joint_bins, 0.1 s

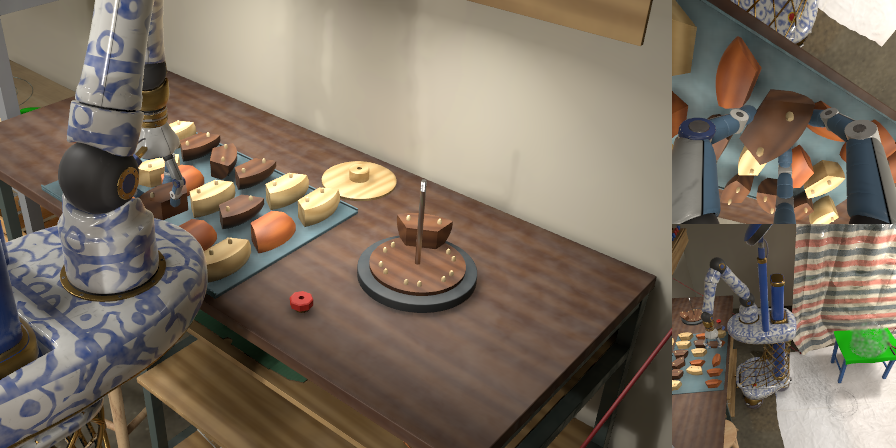R joints -17 23 27 133 -23 28 -27, 320 218 95, 0 0 -100, 0 100 0, 59, tips 0 -43 146, 30 19 145, -29 19 145. Torso joints 578. Base. Camera -479 -956 918, 62 56 -54, 67 -74 1

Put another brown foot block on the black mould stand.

140 125 130 128 132 131 114 79 128 128 128 129 127 128 127 127 129 128 128 128 128
